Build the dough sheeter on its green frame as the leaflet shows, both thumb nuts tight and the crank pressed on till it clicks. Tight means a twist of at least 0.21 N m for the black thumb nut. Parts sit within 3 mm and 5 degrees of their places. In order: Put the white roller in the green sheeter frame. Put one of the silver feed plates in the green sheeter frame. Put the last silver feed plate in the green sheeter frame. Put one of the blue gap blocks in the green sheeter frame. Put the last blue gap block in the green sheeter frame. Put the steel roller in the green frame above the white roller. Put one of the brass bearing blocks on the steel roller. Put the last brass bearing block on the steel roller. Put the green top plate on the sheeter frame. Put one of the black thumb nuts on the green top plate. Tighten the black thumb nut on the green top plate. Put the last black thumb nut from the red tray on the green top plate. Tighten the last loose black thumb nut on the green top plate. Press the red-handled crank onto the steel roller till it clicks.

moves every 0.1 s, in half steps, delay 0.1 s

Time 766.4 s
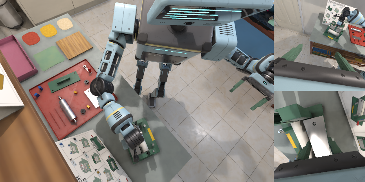C566 R513720264501600500408501460055e471674328 L642652309443562447431499573110e696678380

hold
hold
R500500500500500500515
R500500500500500500505
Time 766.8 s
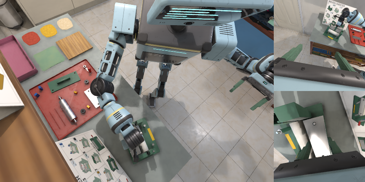C566 R513722264501600500408501460063e471675329 L642652309443562447431499573110e696678380

hold
R502486500
R500460498
R489438506492500501500
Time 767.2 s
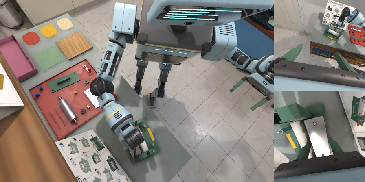C566 R513717263501600500408501460060e471673328 L642652309443562447431499573110e696678380

R476426518478500501500
R464428528466498501500
R455436537458496501500
R449444547458494501500
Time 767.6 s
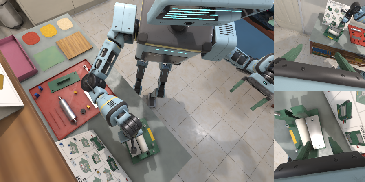C566 R506702269501597477409491459060e455672335 L642652309443562447432499573110e696678380

R444446553462494502500
R437456563472494504500
R430470572485494508505
R427486578498494511500
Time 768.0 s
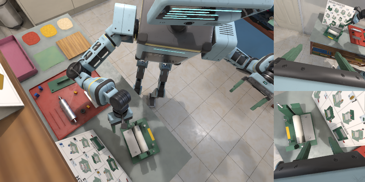C566 R492693282499590456412479459062e435670351 L642652309443562447432499573110e696678380

R428494580504494512500
R428502580506494513500
R426510581508496513500
R426518581508496513500
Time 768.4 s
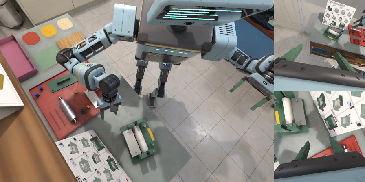C566 R476693300492591458416472454065e422664369 L642652309443562447432499573110e696678380

R427524578508496513500
R429530578510494511500
R433538575511494506500
R439550574514492496500
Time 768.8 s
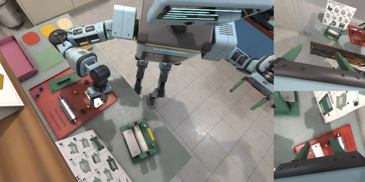C566 R462698315487592463419468450065e415656386 L642652309443562447432499573110e696678380

R448562571518488485500
R454570568523488476500
R457572563524488470500
R464562552518490473500
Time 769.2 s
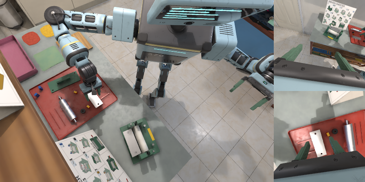C566 R449714331504597478421490439065e413636408 L642652309443562447431499573110e696678380

R475548534513492482500
R489530520509494491500
R497514507
hold
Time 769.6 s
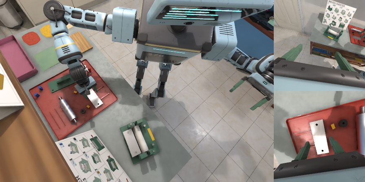C566 R446721336514598484424500436065e413634409 L642652309443562447431499573110e696678380

hold
R500502500
R502518500
R502536502500502500500
R502542500
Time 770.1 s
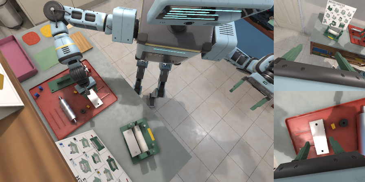C566 R446724336514598484423500436065e413636408 L642652309443562447431499573110e696678380

R500540500
R500538500
R500532500
R500518500
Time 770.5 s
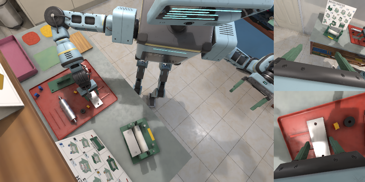C566 R446732336513598484423500436065e412640406 L642652309443562447431499573110e696678380

R500506500
hold
hold
R500500500500500500460
R500500500500500500460
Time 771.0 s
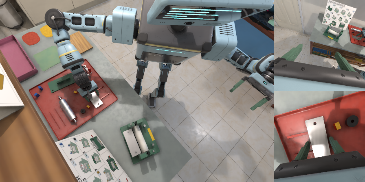C566 R446734336513598484423500436065e412641405 L642652309443562447431499573110e696678380

R500500500500500500460
R500500500500500500490
R500500500500500500490
R500500500500500500490
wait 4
R502476500
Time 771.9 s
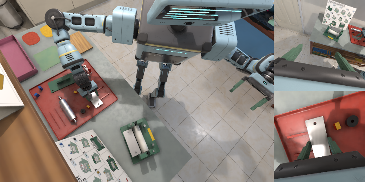C566 R446734336513598484423500436055e412641405 L642652309443562447431499573110e696678380

R505454495498502502500
R519440477491504509500
R536434458484508517500
R546430446481510521500
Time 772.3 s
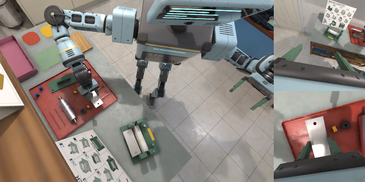C566 R450722332506597478421491439055e412639406 L642652309443562447431499573110e696678380

R550430442479512523500
R558432444481512519500
R565438447484510515500e510570420
R574444454487508506500e518568410
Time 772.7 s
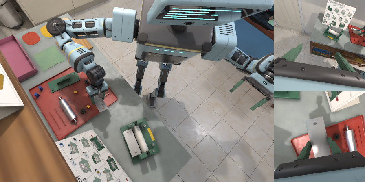C566 R463708320491593465419473448055e413653393 L642652309443562447431499573110e696678380

R585450458489506498500e527564405
R592460465494504491500
R594464465496504486500
R595470461496502485500
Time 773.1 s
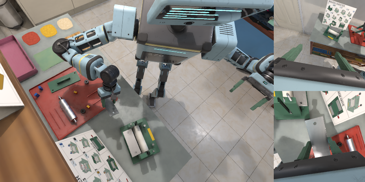C566 R480699313493592461416473452055e419663377 L642652309443563447431499573110e696678380

R596476456496502486500
R596480453498502486500
R593484449498504486500
R593488447498504486500
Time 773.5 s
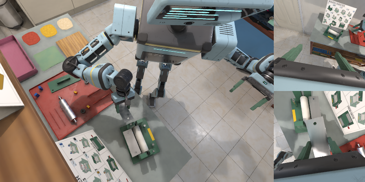C566 R501694303502591459413481454055e432672356 L642652309443563447431499573110e696678380

R595494449498502486500e570508430
R595502449500502488500e563488435
R593510451504504489500e568488441
R590520453511504492500
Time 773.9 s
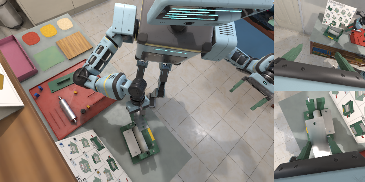C566 R522694292509591459410489457055e448674341 L642652309443563447431499573110e696678380

R586534456517504495500
R583546459522504499500
R577552462524502500500
R560558470520502501500
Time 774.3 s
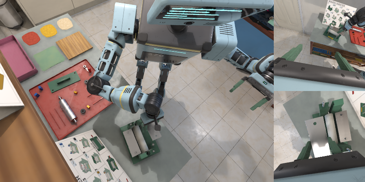C566 R540702283510596472409497459055e467674330 L642652309443563447431499573110e696678380

R542560481514502500500
R519558491
R506550497
R498530500
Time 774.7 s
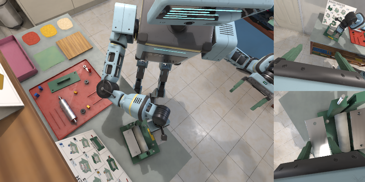C566 R548714279509598481408500460055e479677328 L642652309443563447431499573110e696678380

hold
hold
hold
R484502490502500502500
R469504483505500503500
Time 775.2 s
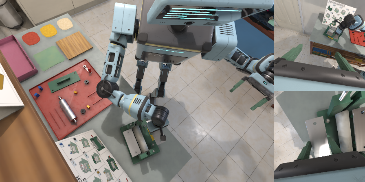C566 R548716279509598480408501460055e478679329 L642652309443562447431499573110e696678380

R460504480
R461502482
R472506488
R487510494
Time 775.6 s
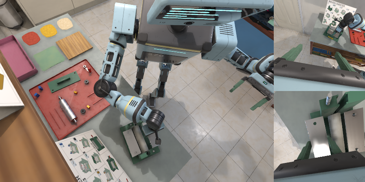C566 R540717275508598482408500460055e475678329 L642652309443562447431499573110e696678380

R496512499
R498512500
R500514500
R500514500
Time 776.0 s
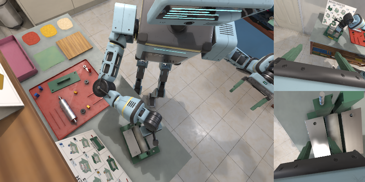C566 R539720274508598482408500460055e474679330 L642652309443562447431499573110e696678380

R500508500
hold
hold
R500500500500500500514
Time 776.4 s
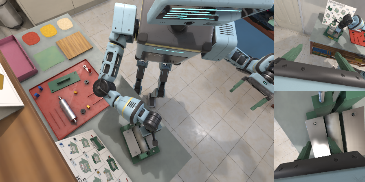C566 R538722274508598482408500460055e474679330 L642652309443562447431499573110e696678380

R500500500500500500505
hold
hold
R500496500
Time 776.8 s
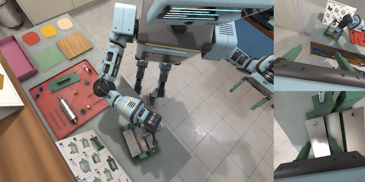C566 R538722274508598482408500460060e474679330 L642652309443562447431499573110e696678380

R500474500
R498448500
R490422502498502498500
R477410506496508499500
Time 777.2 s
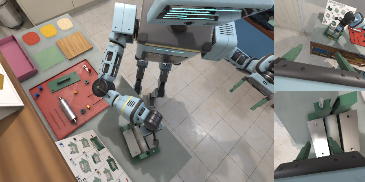C566 R538714274508598482408500460060e473677329 L642652309443562447431499573110e696678380

R446424515489520498500
R419446523485530494500
R403458527483534493500
R399460528483536493500
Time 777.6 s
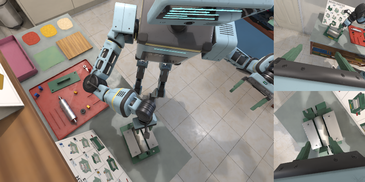C566 R522697279507595470402501479060e457672334 L642652309443562447432499573110e696678380

R399466528485536494500
R397470528487536496478
R395476531489536496500
R396480533493536495500
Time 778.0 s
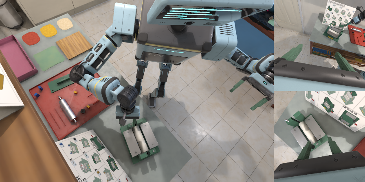C566 R503691284502591459400504502048e444672343 L642652309443562447432499573110e696678380

R394486535497538496500
R394492535499538496500
R394496535499538496500
R392498535499538496500
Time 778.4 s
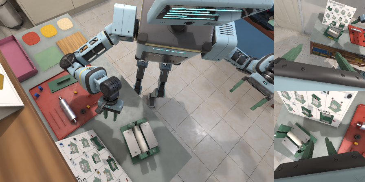C566 R480688292494590457405508530038e430669358 L642652309443562447432499573110e696678380

R394502535500536498500
R394504535500536498500
R394504537499538496500
R392506537499538496500
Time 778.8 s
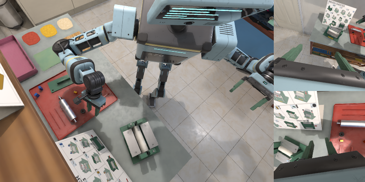C566 R456689299485590460417511555038e419663376 L642652309443562447432499573110e696678380

R394510537499538496500
R394512535497538496500
R394512535495538497500
R396514537495536497500
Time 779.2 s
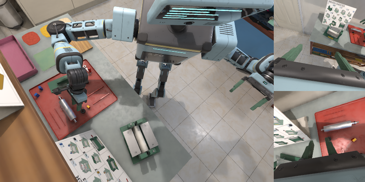C566 R433691307477590463437515576038e413650394 L642652309443562447431499573110e696678380

R396518537497536496500
R396520537495538497500
R398522536496538499500e505460532
R398524536498538498500
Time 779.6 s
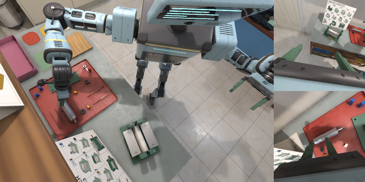C566 R410695315469590468461519590038e413635406 L642652309443562447431499573110e696678380

R398530536500540500500
R399536538504542501500
R403538538507542503500
R403544540511542504500
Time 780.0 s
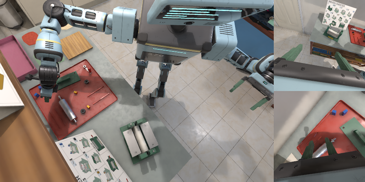C566 R385702324460590482494517598038e413634408 L642652309443562447431499573110e696678380

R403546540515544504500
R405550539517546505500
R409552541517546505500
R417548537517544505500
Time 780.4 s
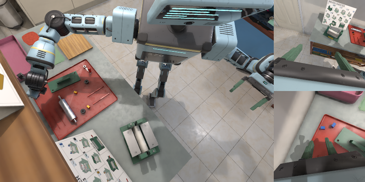C566 R367712331456590503523508597038e412643402 L642652309443562447431499573110e696678380

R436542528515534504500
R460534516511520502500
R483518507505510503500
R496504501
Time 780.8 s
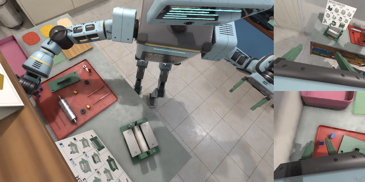C566 R354720337457588521544500590038e414657392 L642652309443562447431499573110e696678380

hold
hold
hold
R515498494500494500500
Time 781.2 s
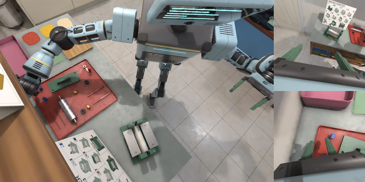C566 R354720337457588521544500590038e414657392 L642652309443562447431499573110e696678380

R532496485500488500500
R547494478500484500500
R554496473500482500500
R543502479500486500500
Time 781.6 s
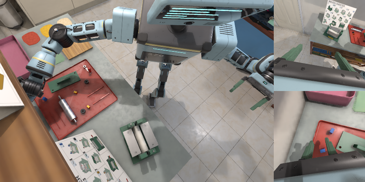C566 R362719333455587517535500593038e414655394 L642652309443562447431499573110e696678380

R528508487500492500500
R513506494500496498500
hold
R500500500
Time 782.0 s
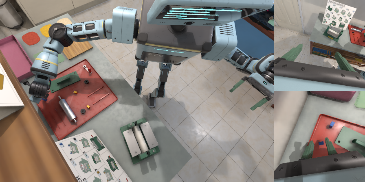C566 R367720331454588514530500595038e413655395 L642652309443562447431499573110e696678380

hold
R502504500
R508518499
R514534500
R510540500
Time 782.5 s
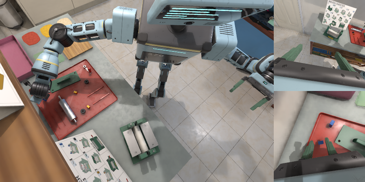C566 R368723331454588514530500595038e414655395 L642652309443562447431499573110e696678380

R502536502
R500522500
R502508500
R500500500
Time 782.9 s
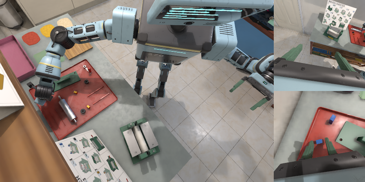C566 R369729331454588514530500595038e414658394 L642652309443562447431499573110e696678380

hold
R500500500502498502462
R500500500
R500500500500500500500
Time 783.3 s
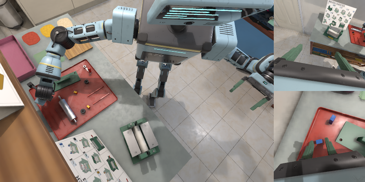C566 R369729331453587515529500596023e414659394 L642652309443562447431499573110e696678380

hold
hold
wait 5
R502476500
R508450497498494498500
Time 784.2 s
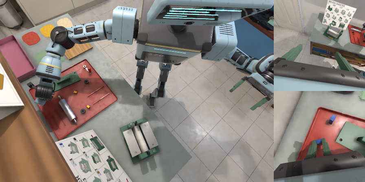C566 R369729331454587515530500596019e414658394 L642652309443562447431499573110e696678380

R532438487491480497500
R563438476487464494500
R580436471485456492500
R588434468482452491500
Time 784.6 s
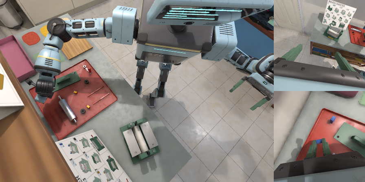C566 R376717328454589503515505599019e412648400 L642652309443562447431499573110e696678380

R592436467484452490500e504434536
R594440467489452494500e505454530
R596446469493452495500e505472517
R598450468497454496500e502488510
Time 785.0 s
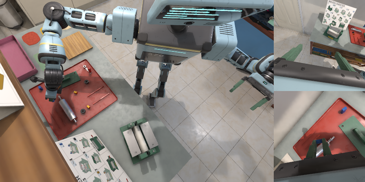C566 R396703322461590478481515597019e413634407 L642652309443562447431499573110e696678380

R601456470502456500500e497512496
R602460468505456503500
R605468469507456505500
R603470470505458505500
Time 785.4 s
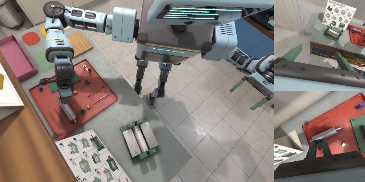C566 R418693315471590467449514585019e413635406 L642652309443562447431499573110e696678380

R605472469505458505500
R605476471505456505500
R606478469505456505500
R608482469505456505500
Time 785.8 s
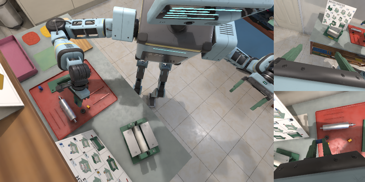C566 R441687309478590463424508564019e413650394 L642652309443562447431499573110e696678380

R608486469503456506500
R609490471501454506500
R609494471501454506500
R611500470501454506500e541520415
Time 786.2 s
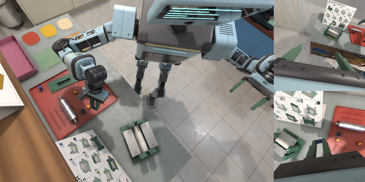C566 R465684303487590459406503535019e420663374 L642652309443563447431499573110e696678380

R611506470499454504500e539506425
R609514471498452502500e542512435
R609524473496452499500
R607532473493454497500
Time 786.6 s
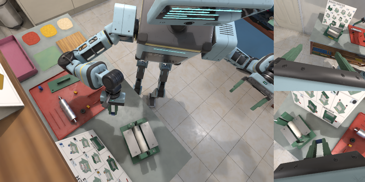C566 R489685296499590457400499500019e430667357 L642652309443562447431499573110e696678380

R605534473493454497500
R598536477493456497500
R568540483493468497500
R537540492496482499500
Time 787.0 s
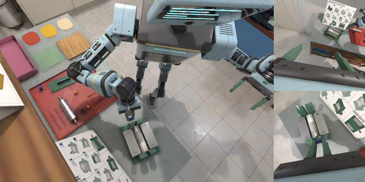C566 R514694290517588455407499463019e441675348 L642652309443563447431499573110e696678380

R514524498
R502508500
hold
hold
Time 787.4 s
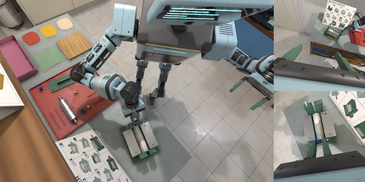C566 R516698290519587455409499459019e442677348 L642652309443562447431499573110e696678380

R500508500
R500514500
R500514500
R500510500
